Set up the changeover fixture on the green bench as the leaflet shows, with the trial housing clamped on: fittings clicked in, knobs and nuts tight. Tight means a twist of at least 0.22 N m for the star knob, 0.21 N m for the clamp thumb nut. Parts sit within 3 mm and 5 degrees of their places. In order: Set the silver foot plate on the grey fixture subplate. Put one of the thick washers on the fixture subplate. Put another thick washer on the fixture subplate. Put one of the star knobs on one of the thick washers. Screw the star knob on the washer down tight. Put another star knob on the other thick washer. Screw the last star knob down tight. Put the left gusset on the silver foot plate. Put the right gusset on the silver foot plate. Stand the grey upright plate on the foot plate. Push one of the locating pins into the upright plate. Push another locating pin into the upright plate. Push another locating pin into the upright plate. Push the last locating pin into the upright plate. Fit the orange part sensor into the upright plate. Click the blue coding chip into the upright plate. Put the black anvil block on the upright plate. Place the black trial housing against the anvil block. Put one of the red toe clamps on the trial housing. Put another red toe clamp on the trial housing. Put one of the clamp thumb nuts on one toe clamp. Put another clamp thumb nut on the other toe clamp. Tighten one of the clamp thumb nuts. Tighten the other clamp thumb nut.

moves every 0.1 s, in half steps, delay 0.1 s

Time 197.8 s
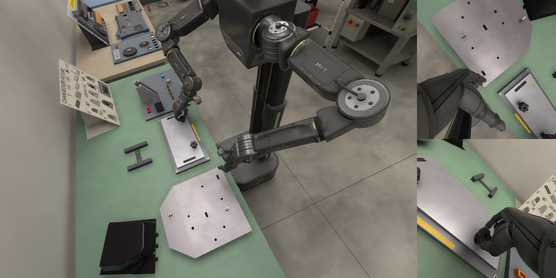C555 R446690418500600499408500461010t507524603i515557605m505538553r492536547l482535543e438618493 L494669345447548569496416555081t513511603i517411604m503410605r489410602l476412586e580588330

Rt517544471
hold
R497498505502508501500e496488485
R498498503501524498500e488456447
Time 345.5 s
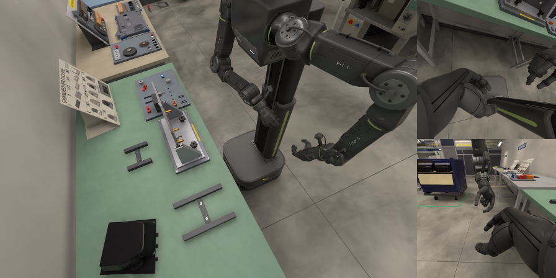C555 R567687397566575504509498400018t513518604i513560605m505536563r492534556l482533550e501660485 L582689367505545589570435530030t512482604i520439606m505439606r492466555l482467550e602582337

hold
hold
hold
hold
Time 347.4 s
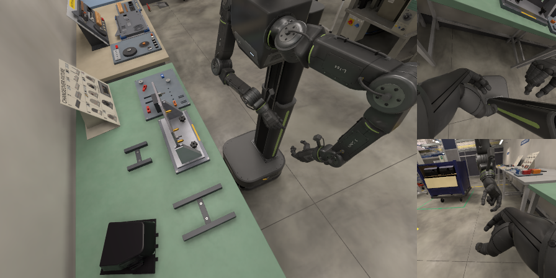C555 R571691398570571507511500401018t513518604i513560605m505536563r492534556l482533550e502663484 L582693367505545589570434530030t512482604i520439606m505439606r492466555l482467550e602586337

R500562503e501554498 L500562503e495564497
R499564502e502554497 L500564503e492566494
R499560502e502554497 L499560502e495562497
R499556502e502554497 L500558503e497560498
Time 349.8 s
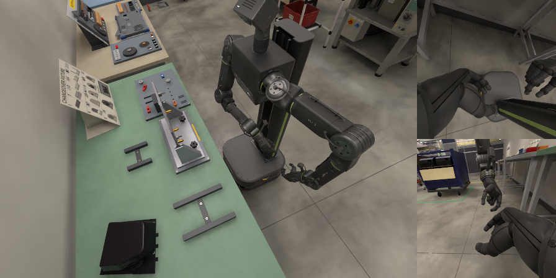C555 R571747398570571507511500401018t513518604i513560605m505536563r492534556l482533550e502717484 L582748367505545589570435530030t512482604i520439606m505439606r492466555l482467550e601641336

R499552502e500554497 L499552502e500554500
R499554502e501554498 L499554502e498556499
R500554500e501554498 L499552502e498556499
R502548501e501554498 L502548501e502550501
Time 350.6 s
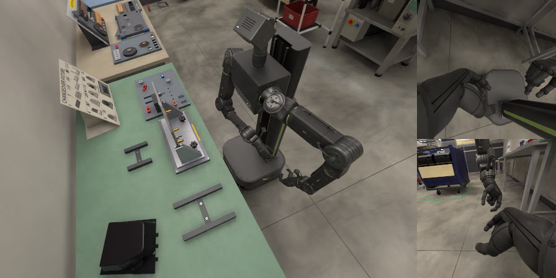C555 R571763398570571507511500401018t513518604i513560605m505536563r492534556l482533550e502735484 L582764367505545589569434530030t512482604i520439606m505439606r492466555l482467550e602657337

hold
hold
hold
L499502502
R500506503e501506498 L499506502e498508499
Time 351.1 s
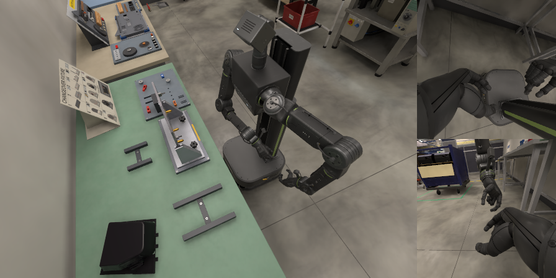C555 R571764398570571507511500401018t513518604i513560605m505536563r492534556l482533550e502736484 L582765367505545589570435530030t512482604i520439606m505439606r492466555l482467550e602658337

R499514502e501516498 L500514500e498516499
R499524502e501526498 L500524500e500526500
R500534500e501536498 L500534500e500536500
R502544501e501544498 L500544503e500546500
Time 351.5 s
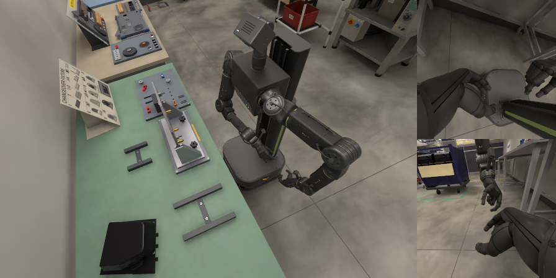C555 R571766398570571507511500401018t513518604i513560605m505536563r492534556l482533550e502738484 L582768367505545589570435530030t512482604i520439606m505439606r492466555l482467550e602660337

R502554501e501550498 L500554503e497556498
R499562502e501554498 L499562502e492564494
R499564502e501554498 L500564500e492566494
R499560502e501554498 L502560501e495562497
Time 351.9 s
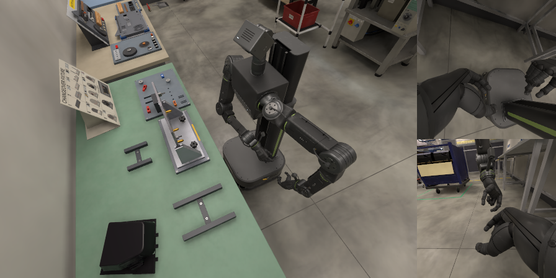C555 R571774398570571507511500401018t513518604i513560605m505536563r492534556l482533550e502746484 L582776367505545589570435530030t512482604i520439606m505439606r492466555l482467550e602669337

R502554501e501554498 L500554503e498556499
R502552501e501554498 L499552502e500554500
R500554500e501554498 L499552502e500556500
R499552502e501554498 L500552500e500554500
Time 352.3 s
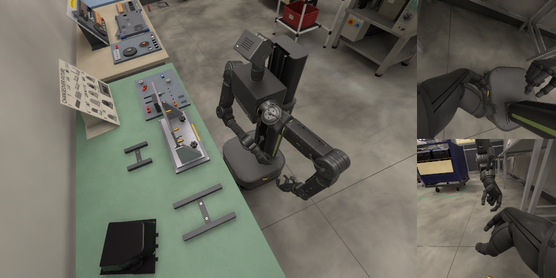C555 R571784398570571507511500401018t513518604i513560605m505536563r492534556l482533550e502755484 L582786367505545589570434530030t512482604i520439606m505439606r492466555l482467550e601679336

R499554502e501554498 L500552500e498556499
R499552502e501554498 L499552502e500554500
R499554502e501554498 L499554502e498556499
R500552500e501554498 L500552503e500556500
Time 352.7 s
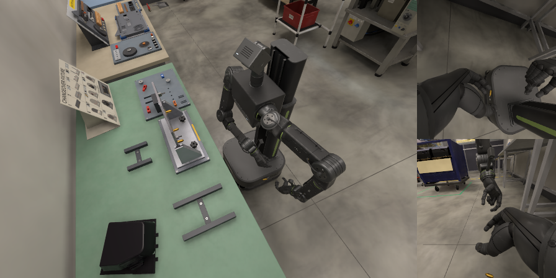C555 R571793398570571507511500401018t513518604i513560605m505536563r492534556l482533550e502764484 L582795367505545589570435530030t512482604i520439606m505439606r492466555l482467550e601688336

R502556501e501554498 L500554500e498558499
R502554501e501554498 L500554500e500556500
R500552503e501554498 L500552500e500554500
R499552502e501554498 L500554503e498556499
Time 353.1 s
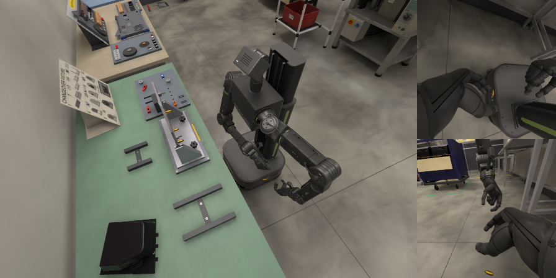C555 R571802398570571507511500401018t513518604i513560605m505536563r492534556l482533550e502773484 L582804367505545589570435530030t512482604i520439606m505439606r492466555l482467550e601697336

R499552502e501554498 L500552503e500554500
R500552500e500554497 L499550502e500554500
R500552500e500554497 L500550500e500554500
R500554500e500554497 L500552500e500556500
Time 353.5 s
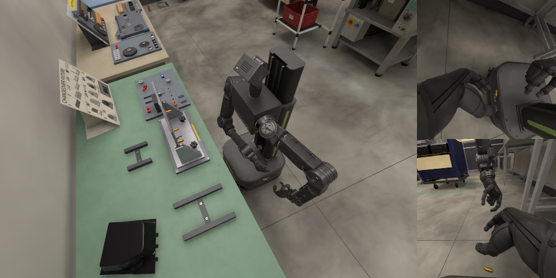C555 R571811398570571507511500401018t513518604i513560605m505536563r492534556l482533550e502782484 L582813367505545589570435530030t512482604i520439606m505439606r492466555l482467550e601706336

R499554502e501554498 L500554500e500556500
R499554502e501554498 L499554502e500556500
R499554502e501554498 L499554502e498556499
R502552501e501554498 L499552502e500554500
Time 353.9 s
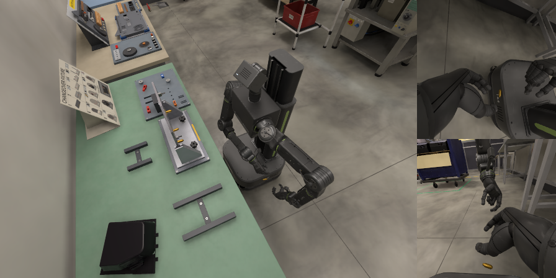C555 R571820398570571507511500401018t513518604i513560605m505536563r492534556l482533550e502791484 L582822367505545589570435530030t512482604i520439606m505439606r492466555l482467550e601715336

R502554501e501554498 L500552500e498556499
R502554501e501554498 L502552501e498556499
R500552500e501554498 L502552501e500554500
R500550500e501554498 L502552501e502554501
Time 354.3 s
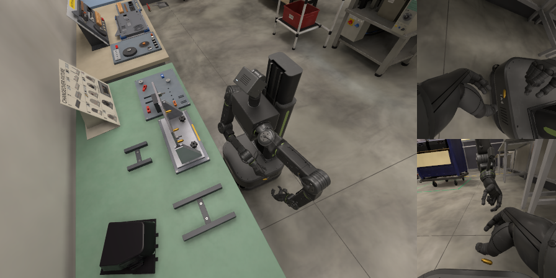C555 R571829398570571507511500401018t513518604i513560605m505536563r492534556l482533550e502800484 L582831367505545589570435530030t512482604i520439606m505439606r492466555l482467550e601724336

R499546502e501554498 L500548500e503550502
R499540502e498554499 L499540502e507544505
R499532502e498544499 L499530502e505534503
R500522500e500528497 L502520501e503524502
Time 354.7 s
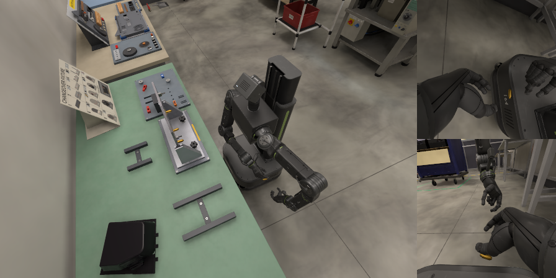C555 R571837398570571507511500401018t513518604i513560605m505536563r492534556l482533550e502809484 L582839367505545589570435530030t512482604i520439606m505439606r492466555l482467550e602732337

L500510500e500514500
hold
hold
hold
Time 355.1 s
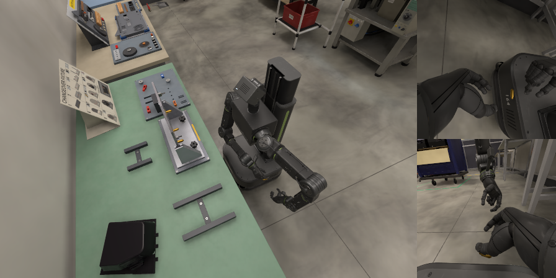C555 R571840398570571507511500401018t513518604i513560605m505536563r492534556l482533550e502812484 L582842367505545589570435530030t512482604i520439606m505439606r492466555l482467550e602734337

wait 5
R499518502t500503500i500498500
R499538502r500500499
R498558503502498501500t501509498i501492498m500500498r500500498l500500499
R498566503t500501500i500499500m500500499r500500499l500500501
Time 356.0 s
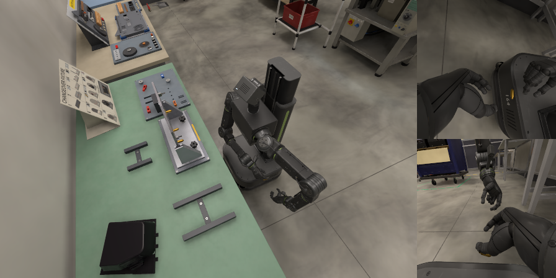C555 R571843398570571507511500401015t513520604i513559605m505536563r492534556l482533550e502813484 L582842367505545589570435530030t512482604i520439606m505439606r492466555l482467550e602735337

R498564503500498500500t500506499i500494499m500500499l500501500
R499556502500498500500t499498501i499502501m500500501r500500501l500500501
R497538500t500503499i500497499
Rt500497501i500502501
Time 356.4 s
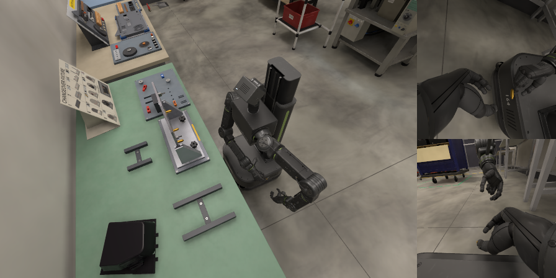C555 R571853398570571509512500401008t513525604i513554605m505536562r492534555l482533550e502812483 L582842367505546589570435530030t512482604i520439606m505439606r492466555l482467550e602734337

hold
hold
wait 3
R502504501
R502506501
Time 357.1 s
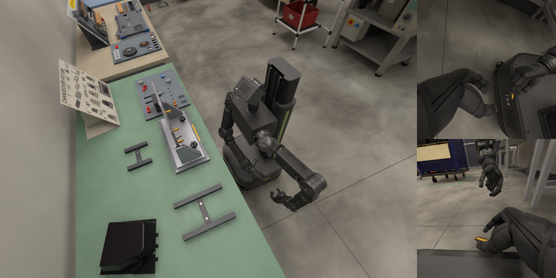C555 R570856398570571509512500401012t513522605i513557606m505536562r492533555l482533550e502812483 L582842367505545589570435530030t512482604i520439606m505439606r492466555l482467550e602735337

R502508501
R500510500500498500500
R500510500
R498510499
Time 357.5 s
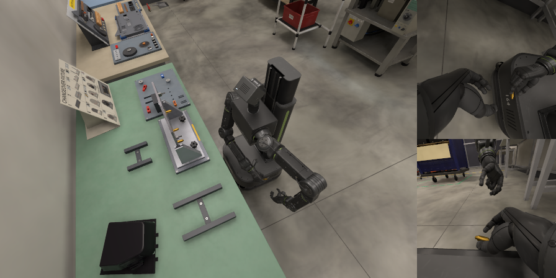C555 R570857398570571509513500401012t513522605i513557606m505536562r492533555l482533550e503812482 L582842367505545589570435530030t512482604i520439606m505439606r492466555l482467550e602735337

hold
hold
hold
hold
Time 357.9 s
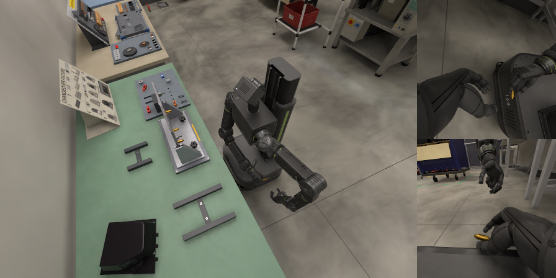C555 R570858398570571510513501401012t513522605i513557606m505536562r492533555l482533550e503812482 L582842367505545589570435530030t512482604i520439606m505439606r492466555l482467550e602735337

hold
R502500494500504500500
R504500488500510500500e523508506
R504500483500516500500e532510510
R502500480500518500500e536510511
R502498477498520499500e536508508
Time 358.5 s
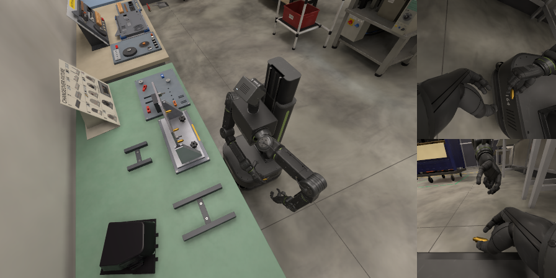C555 R571858396571571506508501400012t513522605i513557606m505536562r492533555l482533550e505813482 L582842367505546589570435530030t512482604i520439606m505439606r492466555l482467550e602735337

R502500477499520502500
R502500477499520502500
R502500477500522500500t499500500
R500498476500522500500
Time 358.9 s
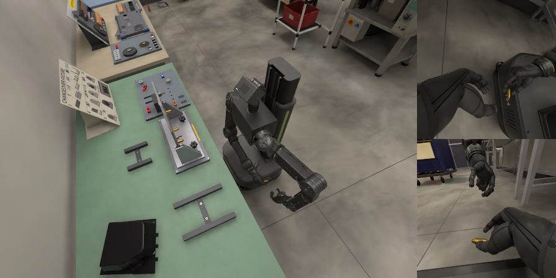C555 R571858392571571498496500400012t513522605i513557606m505536562r492533555l482533550e511814483 L582842367505545589570435530030t512482604i520439606m505439606r492466555l482467550e602735337

R500498476500522500500
R502490480500518500500
R502480484499514502500
R500468490
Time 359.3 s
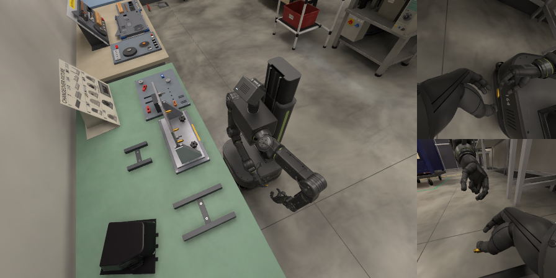C555 R571858388570571490485501401012t512522605i513557606m505536562r492533555l482533550e518815484 L582842367505545589570435530030t512482604i520439606m505439606r492466555l482467550e602735337

R499462494
R500472500500502500500
hold
hold
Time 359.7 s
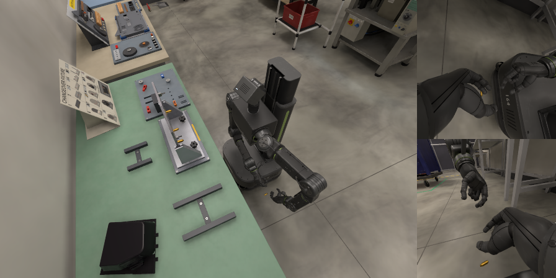C555 R571852387569571488482501402012t512522605i513557606m505536562r492533555l482533550e521815486 L582842367505545589570435530030t512482604i520439606m505439606r492466555l482467550e602735337

R500498500
R500498500
hold
hold
